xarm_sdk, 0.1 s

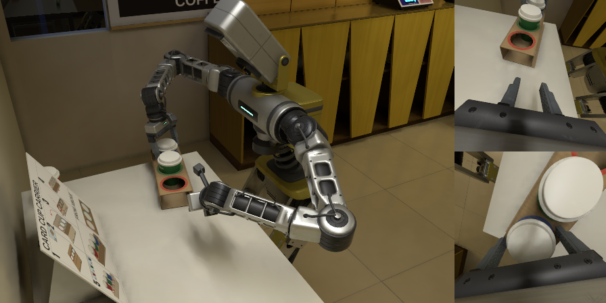R 296 -252 83, -15 13 -98, 83 55 -6, 100. L 325 108 96, -11 -77 -63, -99 16 -1, 40. Base. Camera 729 1030 854, -40 -76 -50, -88 47 0
right.set_servo_cartesian([296.1, -251.7, 82.7, -176.5, -11.0, 123.0])
right.set_gripper_position(774)
left.set_servo_cartesian([324.7, 107.6, 95.8, -178.8, -50.7, -100.0])
left.set_gripper_position(311)
base.move(0.0, 0.0, 0.0)

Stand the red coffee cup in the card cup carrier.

right.set_servo_cartesian([296.8, -251.7, 105.2, -176.5, -11.0, 123.0])
base.move(-0.1, 0.0, 0.0)
